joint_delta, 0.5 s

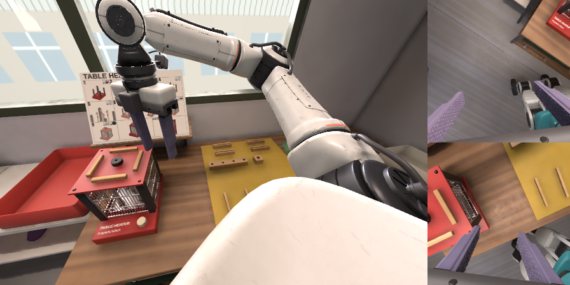R joints 113 45 -87 103 111 -105 135, 421 -206 347, 0 1 -100, -97 -26 0, 69. L joints 155 52 -122 91 127 -112 35, 379 330 474, 0 0 -100, 0 -100 0, 128. Torso joints 386. Base. Head -51 37. Camera 125 -68 589, 50 -62 -60, -78 -63 0

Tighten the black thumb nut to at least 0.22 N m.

done
